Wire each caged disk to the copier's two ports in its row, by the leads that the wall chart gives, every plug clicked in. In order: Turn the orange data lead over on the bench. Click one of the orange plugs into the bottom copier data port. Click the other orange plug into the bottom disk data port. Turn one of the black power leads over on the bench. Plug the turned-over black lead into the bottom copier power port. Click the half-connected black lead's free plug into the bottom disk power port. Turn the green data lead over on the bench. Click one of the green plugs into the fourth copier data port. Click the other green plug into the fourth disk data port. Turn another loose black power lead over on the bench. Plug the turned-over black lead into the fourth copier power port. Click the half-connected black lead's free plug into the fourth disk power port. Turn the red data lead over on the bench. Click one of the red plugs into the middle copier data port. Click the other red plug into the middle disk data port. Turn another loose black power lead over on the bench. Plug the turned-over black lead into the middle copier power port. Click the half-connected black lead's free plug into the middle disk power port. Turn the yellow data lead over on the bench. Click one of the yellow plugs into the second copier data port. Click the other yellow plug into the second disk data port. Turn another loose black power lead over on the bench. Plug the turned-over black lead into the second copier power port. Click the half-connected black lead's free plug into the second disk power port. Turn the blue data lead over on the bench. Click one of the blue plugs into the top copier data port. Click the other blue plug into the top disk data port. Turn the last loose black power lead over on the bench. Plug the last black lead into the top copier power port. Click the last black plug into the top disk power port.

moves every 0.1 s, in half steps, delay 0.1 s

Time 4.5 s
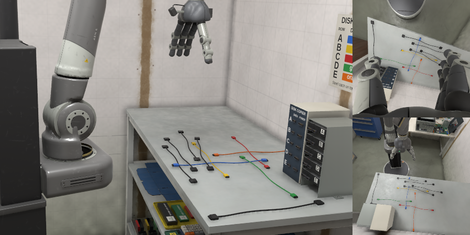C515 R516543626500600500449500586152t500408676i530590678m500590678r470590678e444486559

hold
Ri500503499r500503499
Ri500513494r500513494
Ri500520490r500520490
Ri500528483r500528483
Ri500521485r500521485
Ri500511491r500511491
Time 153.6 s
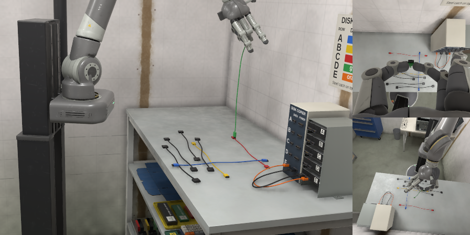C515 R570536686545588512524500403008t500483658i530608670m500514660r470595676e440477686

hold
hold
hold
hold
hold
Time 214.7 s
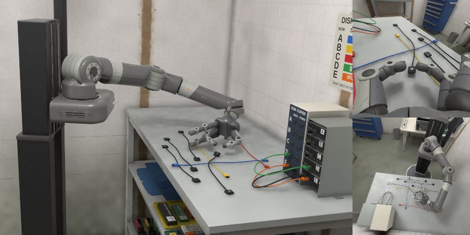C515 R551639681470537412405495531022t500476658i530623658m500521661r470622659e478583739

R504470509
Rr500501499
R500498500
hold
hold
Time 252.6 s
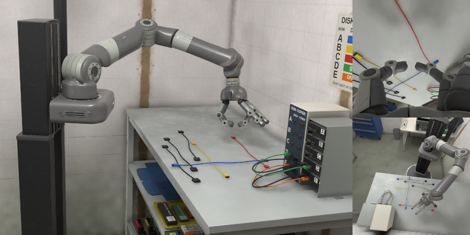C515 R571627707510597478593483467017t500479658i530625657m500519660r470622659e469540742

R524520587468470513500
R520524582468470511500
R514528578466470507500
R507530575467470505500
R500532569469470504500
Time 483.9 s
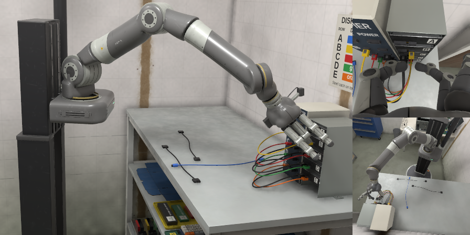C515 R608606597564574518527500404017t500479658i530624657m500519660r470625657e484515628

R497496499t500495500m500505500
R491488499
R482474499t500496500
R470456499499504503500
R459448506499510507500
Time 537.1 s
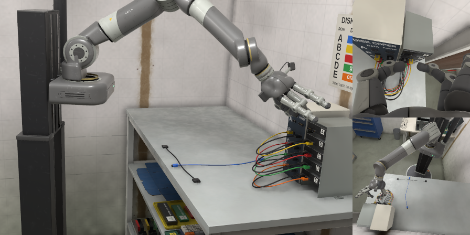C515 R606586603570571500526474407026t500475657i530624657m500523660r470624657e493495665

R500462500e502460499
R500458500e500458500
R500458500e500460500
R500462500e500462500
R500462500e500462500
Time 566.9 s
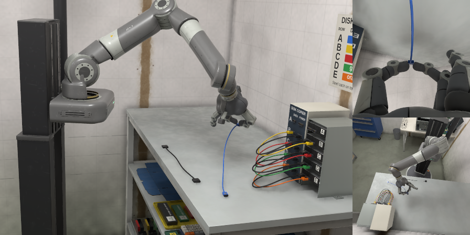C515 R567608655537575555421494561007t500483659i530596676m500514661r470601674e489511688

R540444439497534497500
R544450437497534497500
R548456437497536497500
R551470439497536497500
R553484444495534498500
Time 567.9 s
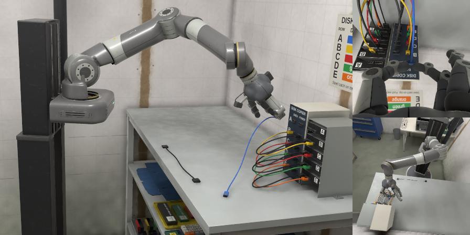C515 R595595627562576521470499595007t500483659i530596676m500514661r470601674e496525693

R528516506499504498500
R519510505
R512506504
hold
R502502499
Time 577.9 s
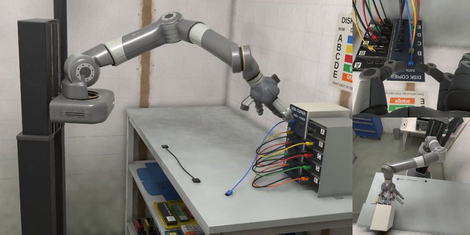C515 R599596628564574519472500596018t500478658i530624658m500519660r470623659e497526693

R497496499
R490488496
R476482488
R461484479e491482499
R449502469e495486493
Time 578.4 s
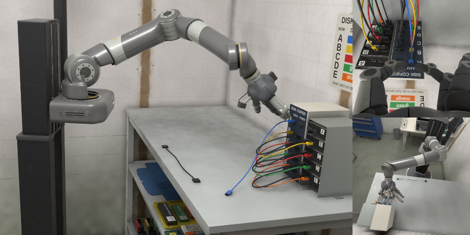C515 R594593625565574518472500596017t500479658i530624658m500519660r470623659e495523693

R440524459500498504500
R440542453497496510500
R446554453495492519500
R454558456493486531500
R460558460489482541500
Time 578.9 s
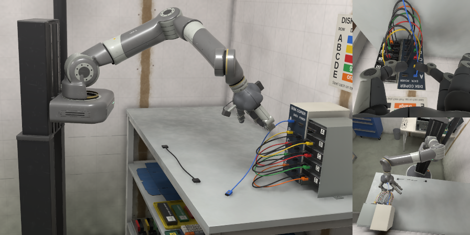C515 R580603614555581519468500595017t500479658i530624658m500519660r470623659e496522687

R463558461486482545500
R464556465483480548500
R467554466481480549500
R469552467480480547500
R471552471479480545500
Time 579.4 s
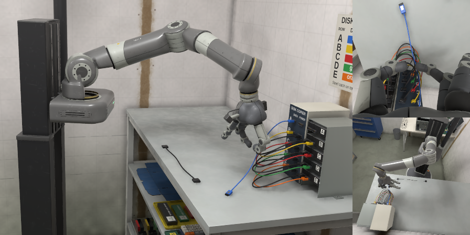C515 R567620603508599510450496586017t500479658i530624658m500519660r470623659e505536675

R472552473478480546500
R475552476475480545500
R476552477472480544500
R477552479472480542500
R477552479471480540500
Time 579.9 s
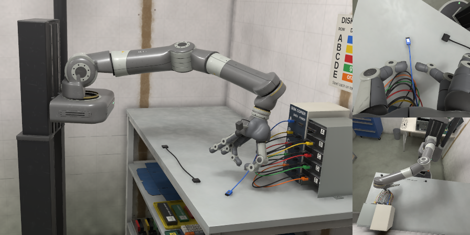C515 R560633596471595487437492578017t500479658i530624658m500519660r470623659e509552672

R477550481472482537500
R481548484476484531500
R484540487481488523500
R489528489487492516500
R493516494491494510500
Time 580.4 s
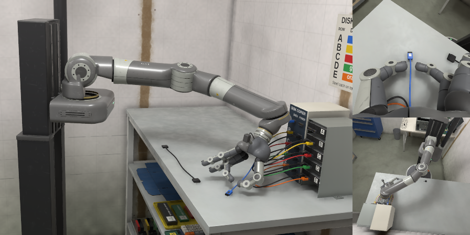C515 R554646590449576461429488570017t500479658i530624658m500519660r470623659e510573673

hold
hold
R500500500
hold
hold
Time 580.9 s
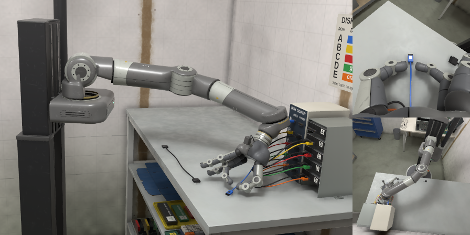C515 R554647590448575459428488569017t500479658i530624658m500519660r470623659e510575673

hold
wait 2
R494500496503498492500e501494519
R488502492509496485500
R485506491512496482500
R485510491512494482500
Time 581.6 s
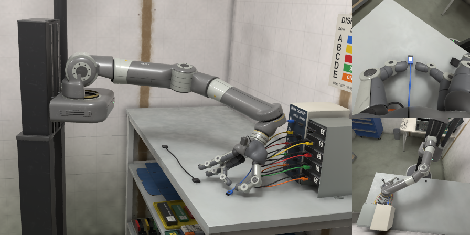C515 R552648589456581462426491567017t500479658i530624658m500519660r470623659e509571678

R491512493507496486500
R497512499504498494500
hold
R500502500
Rt500503499m500496500r500502498
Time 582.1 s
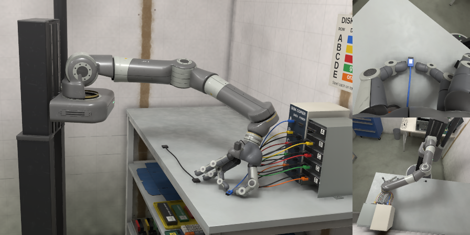C515 R551650588461585465424492565017t500479658i530624658m500519660r470623659e509569680

Rt500504499m500495500
hold
Rt500504500m500495500
Rm500495500
Rt500500499i500501499m500498498r500502498
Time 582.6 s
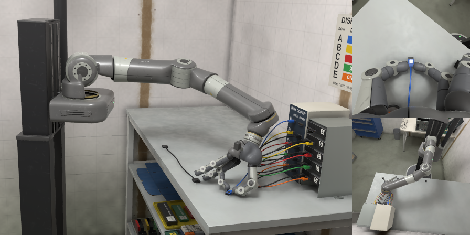C515 R551650588461585465424492565008t500483658i530624658m500514660r470622659e509569680

Rt500502498i500497502m500495497r500499501
Ri500494505m500494497r500496503
Rt500505498i500493506m500493497r500494505
Ri500495503m500492497r500493506
Rt500506497i500497502m500492496r500492506
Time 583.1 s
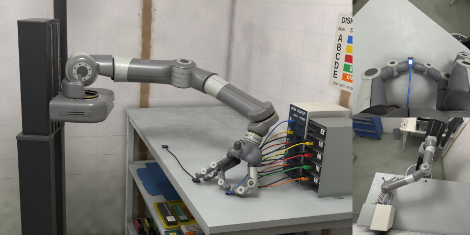C515 R551650588461585465424492565008t500482658i530614666m500513660r470619662e509569680

Rm500491495r500493505
R501494497t500507496i500494504m500490494
R503484497499498498500t500508496i500495503m500489494r500492505
R506470493501494497500i500495503m500488494r500492505
R511456491503488497500i500496502m500487493r500492505
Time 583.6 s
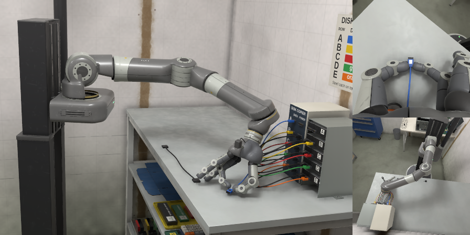C515 R551646587462586465423492563007t500483658i530607670m500513660r470610668e509566680

R516450487506480493500t500509495i500495503r500492505
R520450485509470490500i500494503m500486492r500492505
R521452483513460488500t500510494i500494503r500493504
R522454480517454489500i500495503r500494503
R523456478520452490500i500494503
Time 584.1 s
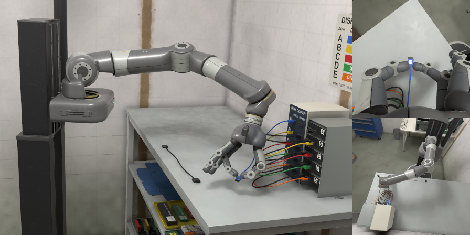C515 R557633583482592466406494535007t500483658i530600674m500513660r470599674e508549680

R527456476520452492500
R530452477517452493500i500498501r500497501
R531450476515452494500i500498500r500497501
R533450480512450497500
R535450479506448500500
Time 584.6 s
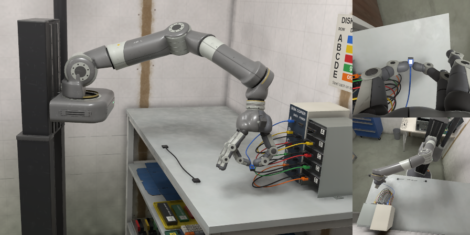C515 R566620577500597476401497487007t500483658i530594676m500513660r470595676e504532667

R537450485504448499500
R538448487501448497500
R539446491499448498500
R540448492499448498500
R540450499499448498500
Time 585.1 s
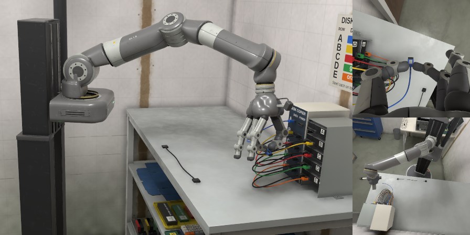C515 R576607574510597480417497444007t500483658i530594676m500513660r470595676e500526658

R541450505499448498500
R543456515499448498500
R543460521498448494500
R539466527496450491500e488484496
R538474534494452485500
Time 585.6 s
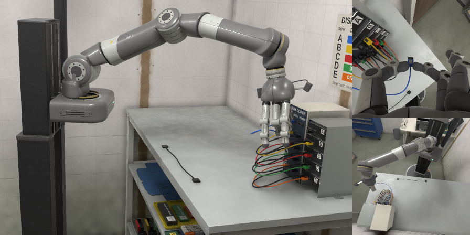C515 R588595577522596486455497411007t500483658i530594676m500513660r470595676e497522650

R535484538494452481500
R531492539495452478500
R527502539497454475500
R526508537497456475500
R526514533500460478500
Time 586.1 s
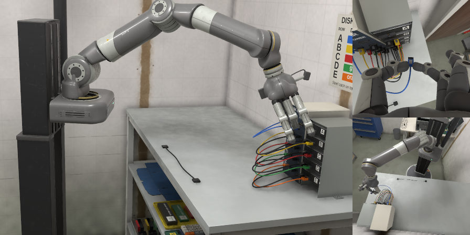C515 R598593589546589498503496400007t500483658i530594676m500513660r470595676e490511650

R528516532503464480500
R532518526503474486500
R533516523503484490500
R533516517
R529512512
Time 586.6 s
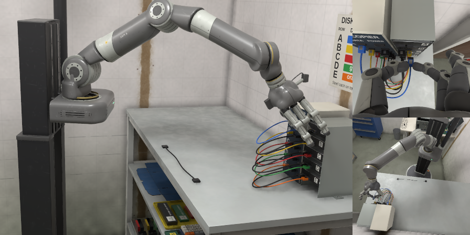C515 R607597596555583510524496403007t500483658i530594676m500513660r470595676e491515644

R521508509500500500500
R513504506
R505502502
hold
R500500500
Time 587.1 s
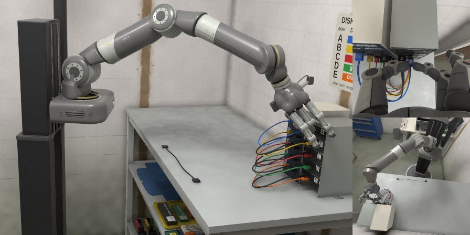C515 R611598598555583510524496403007t500483658i530594676m500513660r470595676e493518644

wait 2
R502500499
R503498501499498503500
R504498500
R504498500499498503500
R503500501
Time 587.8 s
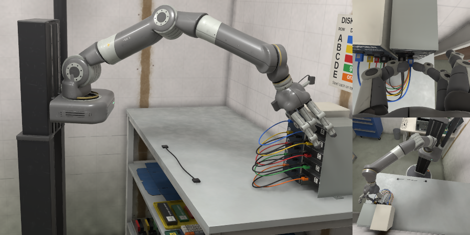C515 R612598598554584510526495403007t500483658i530594676m500513660r470595676e494519644

R503500501499498503500
hold
R502500499
hold
hold
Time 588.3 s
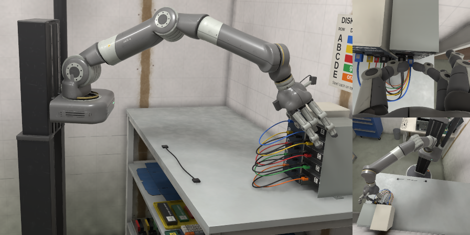C515 R612598598553584510527495404007t500483658i530594676m500513660r470595676e494521644

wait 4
R500498500498502501500
R503498501
R503500503499500503500
R504500500
R504500500
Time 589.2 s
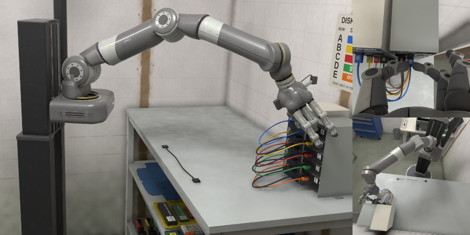C515 R613598598552585509526495404007t500483658i530594676m500513660r470595676e495522644

R504500500
R505500502
hold
hold
hold
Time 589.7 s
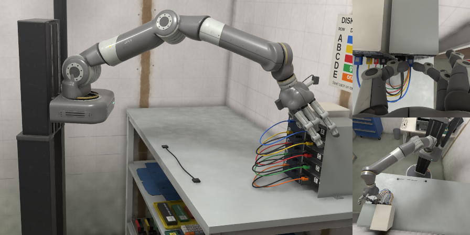C515 R614598598552585509526495404007t500483658i530594676m500513660r470595676e495523644

hold
R503500501
hold
hold
R504500500
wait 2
Rt500508495m500489494
Rt500503498m500496498
Rt500499500m500501500
Rt500498500m500502500
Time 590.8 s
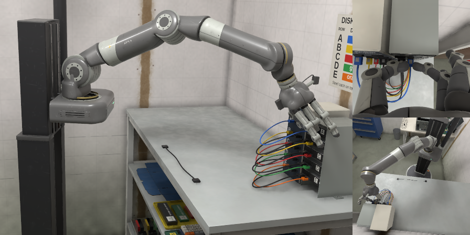C515 R614598598552585509526495404007t500482658i530594676m500513660r470595676e496523644

R503500501t500497500m500503500
Rt500498500i500504498m500503500r500504498
R497500499501500497500i500515493r500515492
R490500497505500491500t500501500i500522488r500520489
R481500495510498483500i500519488r500519488
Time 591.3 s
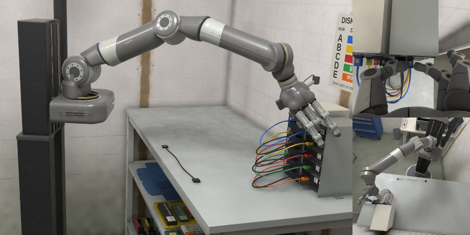C515 R614598598552585509526495404013t500480658i530600674m500516660r470600674e496523644

R476502495513496480500i500515489r500515489
R478502494511496480500t500504500i500511491m500497500r500511491
R488504496508498488500t500504498i500505496m500494497r500505496
R496504500t500503500i500503497m500497500r500503497
R501508502t500504498i500499501m500493497r500499501
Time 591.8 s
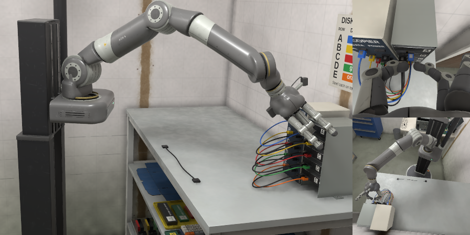C515 R610598597564574518528500404006t500484657i530623658m500513659r470623658e488515638

R502510499500500500500t500499500i500501499m500501501r500502499
R502508499t500499500i500501499
R500504500t500499501
R500502500
hold
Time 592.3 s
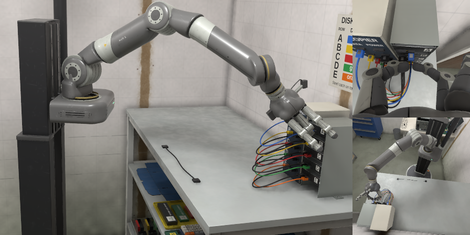C515 R610600597564574519528500404005t500484658i530624657m500513660r470624658e489516637

R504500500
R508500503
R510500504
R513498506
R516498507
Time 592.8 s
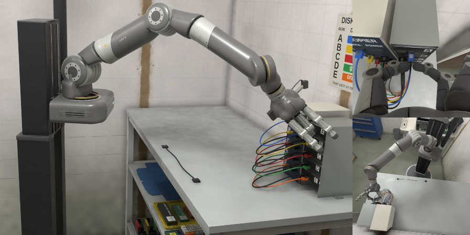C515 R611600597564574519528500404005t500485657i530625657m500513660r470624658e490517637

R517500506
R520500507t500499502
R520500507
R521498509t500499503m500501501
Rt500498503m500500501
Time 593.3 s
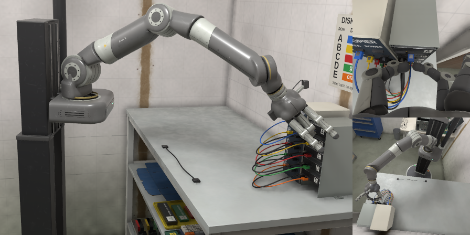C515 R611600597564574518528500404005t500484656i530625657m500513659r470624658e490517637

Rt500501501i500497503m500496499r500499500
R521498509t500503499i500493506m500493496r500495504
Rt500505499i500493506m500491496r500492507
Rt500504500i500492506m500494497r500493505
Rt500503501i500492506m500496498r500494504
Ri500492506m500498499r500495504
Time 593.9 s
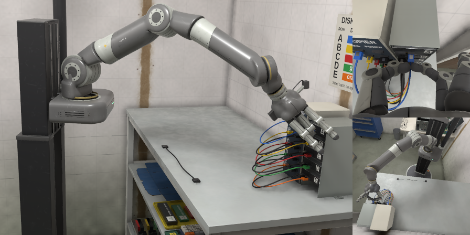C515 R611600597564574519528500404000t500486654i530615665m500508657r470612667e490518637

Rt500501502i500492505m500499500r500492505
R518496508t500500503i500492505m500501501r500494504
R516496507r500499500
R510496504t500499503i500498501m500502502
R501496504i500504498r500504497
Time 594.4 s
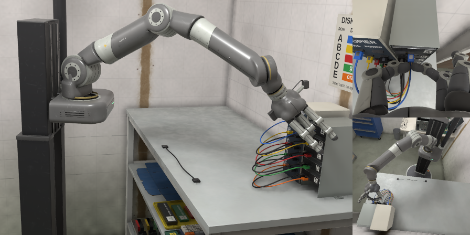C515 R611600597564574519528500404000t500486655i530605671m500509658r470606671e490517637

R494494502i500506496r500504497
R487488499t500498502i500508494m500503501r500507495
R483480496t500495501i500512491m500505500r500512492
R488482496t500494501i500513490m500507500r500513490
R494486496i500510492m500506500r500510492
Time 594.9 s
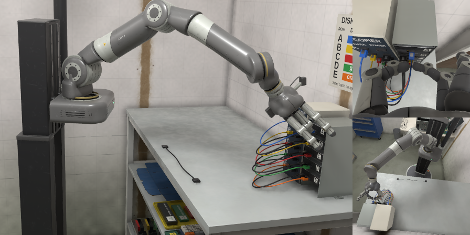C515 R608597597565574518528500404010t500482658i530619662m500515660r470619662e487513638

R497494499i500506495
hold
hold
hold
R493490499t500496500m500504500
R486478497t500495500m500505500
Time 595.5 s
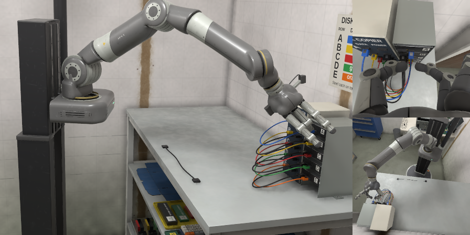C515 R608596597564574519528500404016t500479658i530625657m500519660r470624657e486512638

R476460495499502503500
R468446496499506507500
R459438499496514512500
R452442504495522519500
R444458512494530528500e489464575
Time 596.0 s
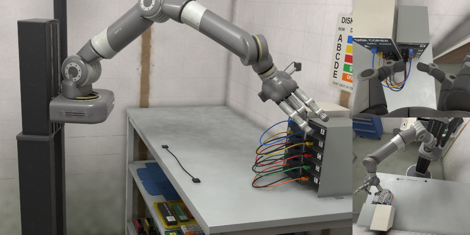C515 R600585595562577514522500402026t500475658i530625657m500523660r470624657e481504643

R438480517495536535500
R430504520496538538500
R423526518498540538500
R421542517501540539500
R421550519503538540500
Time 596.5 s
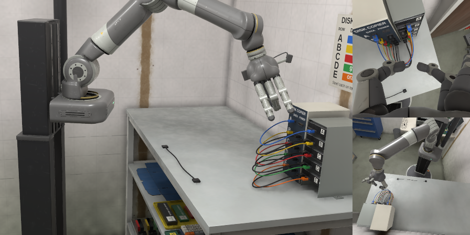C515 R581582599538592494489498401026t500475658i530625657m500524660r470624657e479497662

R422556516507538538500
R424558515509538537500
R426562515511538537500
R430564513514538535500
R432564512518538534500
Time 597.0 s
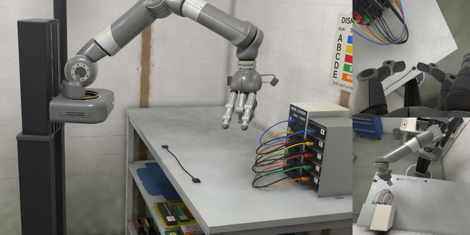C515 R557598604500600495451495413026t500475658i530625657m500524660r470624657e487504669

R435564509520538533500
R439564509522538532500
R444566510523538530500
R447564508526538526500
R450564505528540526500
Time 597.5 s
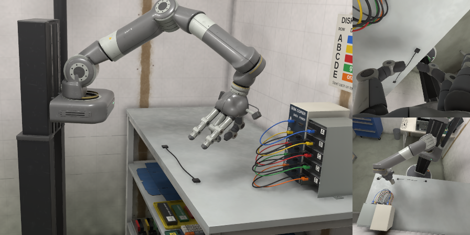C515 R540615607474595519424492435026t500475658i530625657m500524660r470624657e495517660

R456564503529538523500
R460564503527536519500
R463562504526532516500
R467560505522526511500
R473556502516518507500
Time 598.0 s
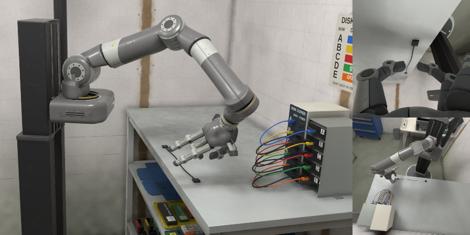C515 R528632609469580551408489462026t500475658i530625657m500524660r470624657e500532644

R479548502510510504500
R486534503
R490522502500502500500
R494510502
hold
